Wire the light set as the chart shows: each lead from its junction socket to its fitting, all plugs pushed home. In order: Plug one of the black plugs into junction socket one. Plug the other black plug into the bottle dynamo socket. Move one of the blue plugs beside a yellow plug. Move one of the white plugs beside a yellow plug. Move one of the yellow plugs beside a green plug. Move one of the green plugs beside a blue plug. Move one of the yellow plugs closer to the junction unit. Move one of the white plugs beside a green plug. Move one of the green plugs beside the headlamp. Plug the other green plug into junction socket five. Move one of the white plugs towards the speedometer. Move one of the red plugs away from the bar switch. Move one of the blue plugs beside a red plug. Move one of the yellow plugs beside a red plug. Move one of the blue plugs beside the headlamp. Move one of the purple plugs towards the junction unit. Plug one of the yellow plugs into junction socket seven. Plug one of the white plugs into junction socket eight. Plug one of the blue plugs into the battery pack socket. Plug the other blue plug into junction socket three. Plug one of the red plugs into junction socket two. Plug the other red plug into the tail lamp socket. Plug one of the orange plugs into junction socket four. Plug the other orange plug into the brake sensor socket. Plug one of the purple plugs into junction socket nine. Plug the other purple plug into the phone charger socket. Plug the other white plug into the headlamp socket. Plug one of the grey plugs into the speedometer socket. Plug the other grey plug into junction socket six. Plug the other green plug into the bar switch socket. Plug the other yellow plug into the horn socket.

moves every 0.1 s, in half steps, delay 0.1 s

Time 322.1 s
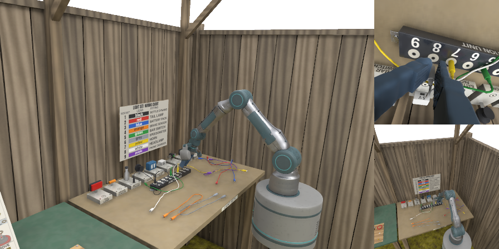C513 R498677702463592515443490418010e579552652

hold
hold
hold
hold
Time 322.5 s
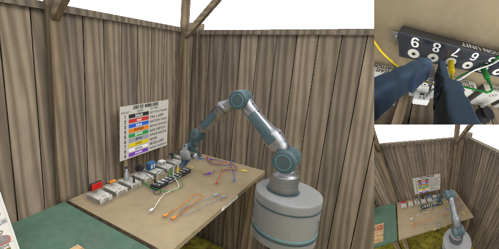C513 R498677702463592515443490418010e579552652

hold
hold
hold
hold
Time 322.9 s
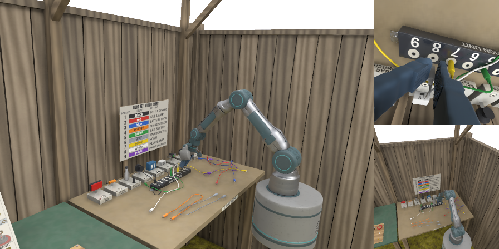C513 R498677702463592515443490418010e579552652

R502502499
R502506499498500501500
R502510499
R502508499
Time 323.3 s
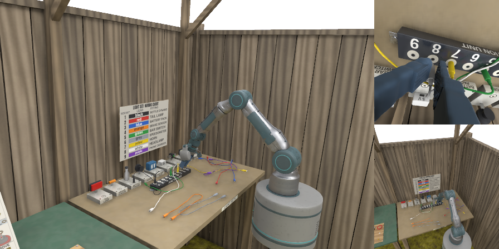C513 R498678702463592514443490418010e578553652

R501508497499500498500
R502508496
R502508499
R502508499499500498500
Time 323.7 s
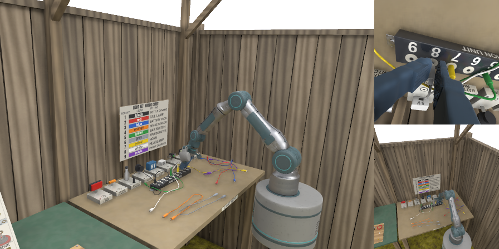C513 R498681702464592513443490418010e577554653

R503508498498500497500
R505510497497500495500
R505514497494500494500
R505516497493498493500
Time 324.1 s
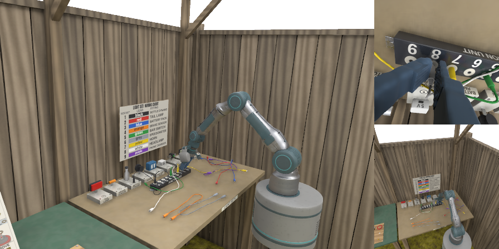C513 R498682702465593512443490418010e576555654

R507520496
R507524496
R507528496498500497500
R507528496
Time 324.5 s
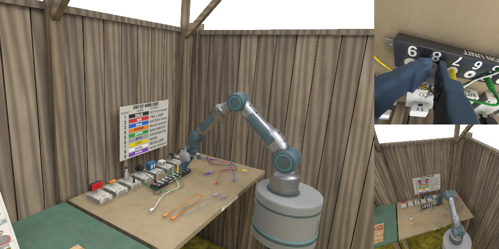C513 R499683702467594510444489418010e576557655

R507528496
R508534495
R508538495
R508542495
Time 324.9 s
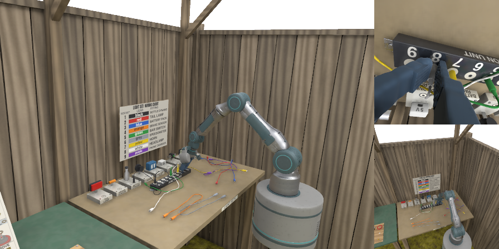C513 R499683702466593511444490418010e575557655

R500498500500500500500
hold
hold
hold
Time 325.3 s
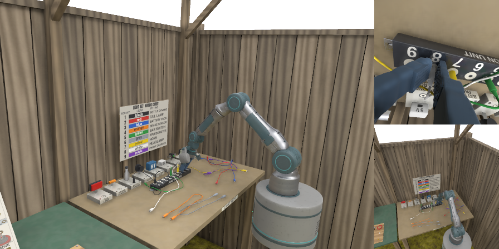C513 R498684702466594511444490418010e575557654

hold
hold
R503498501500500500510
hold
hold
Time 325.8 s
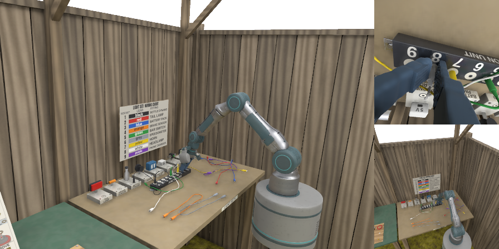C513 R498684702466593511444490418014e576557654

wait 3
R502496499
R503496498
R507488496498502501500
R512476493497504502500
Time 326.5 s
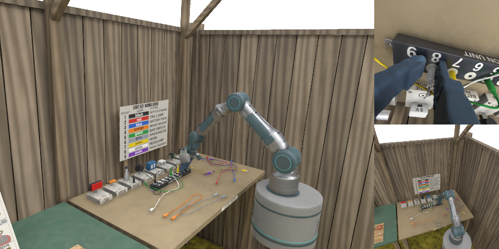C513 R499683702466593511444490418020e576556654

R515462490490510504500
R520454490484516505500
R522454493479522509500
R523460501475524510500
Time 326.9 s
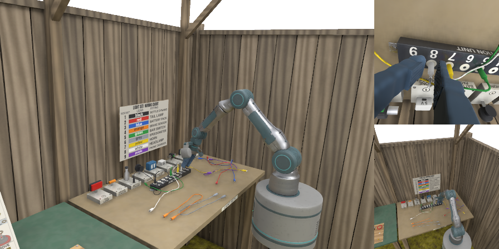C513 R502676700464593507437481424020e580552653

R521472514474526509500
R521484529473528508500
R521494537474528509500
R522500545474526510500
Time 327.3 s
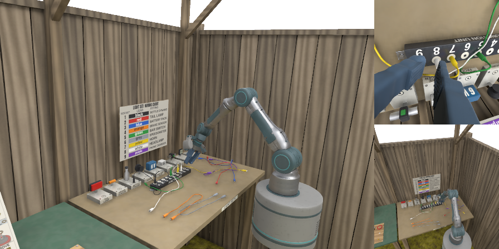C513 R506671705458591497426464443020e586550656

R522502546474526511500
R522502546473528510500
R520500546474528511500
R520500547475528510500
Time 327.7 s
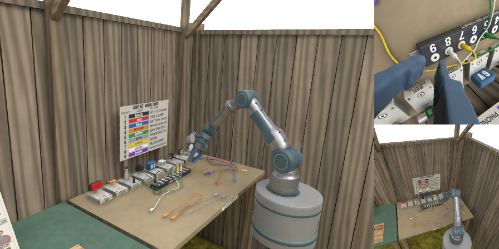C513 R511671715450586489420449468020e589553665

R522500546476528511500
R521502544474528510500
R521500545475526511514
R520500545476526510500
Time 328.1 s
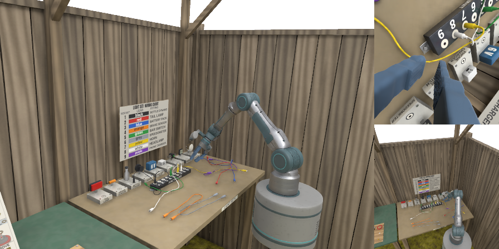C513 R515672725440579484421439495020e593559674

R519500547474528509500
R520500546475528510500
R520500547475528510500
R521500547475528511500
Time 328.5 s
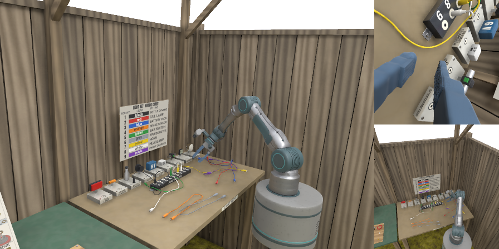C513 R519672736432571482427435522034e597564682

R522500547474528510500
R520498547474528511500
R518500548477528510500
R520500549477528510500
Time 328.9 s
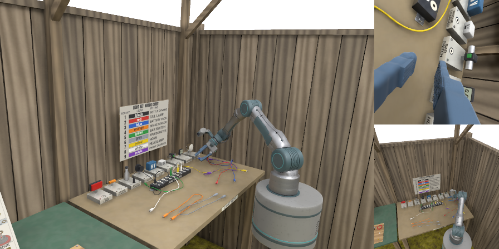C513 R523673746423562484439437549034e602571689

R520498548475526510500
R523500549475526510500
R521500548475528510500
R520500548474528512500
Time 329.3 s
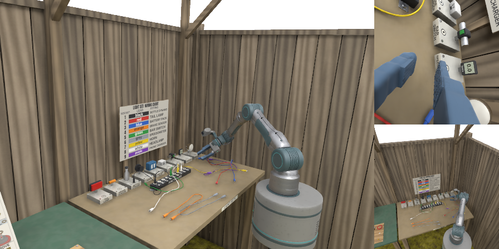C513 R528674757416554489455445570034e606577694

R520498548474528511500
R521500550476528510500
R523500550476528510500
R522498550475528511500
